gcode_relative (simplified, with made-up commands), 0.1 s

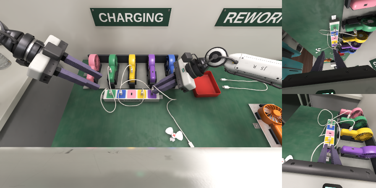R 451 -67 71, 0 70 -71, 100 0 0, 15. L 400 156 197, 0 -71 -71, 100 0 0, 38. Base. Head 0 58. Camera 139 0 529, 53 0 -85, 0 -100 0

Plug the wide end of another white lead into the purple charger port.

T1 G91 G1 X0.1 Y0.2 Z-0.4 A0.0 B0.0 C0.0 S0.0
